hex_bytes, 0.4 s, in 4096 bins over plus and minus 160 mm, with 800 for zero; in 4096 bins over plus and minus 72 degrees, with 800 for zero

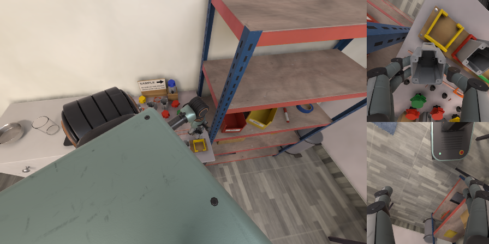R 261 696 -187, 1 100 0, -63 0 78, 126, tips 0 -75 146, 12 74 147, -12 74 147. L 82 692 387, 7 100 6, -76 9 -64, 49, tips 0 33 145, 12 -33 146, -12 -33 147. Base. Head 51 57. Camera 795, 0 84 54, 100 0 0

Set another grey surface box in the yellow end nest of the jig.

8037FC800800800800000800800800800800800800800800A449357D5819841AA8BAE800800800800800800800800800800800800800800
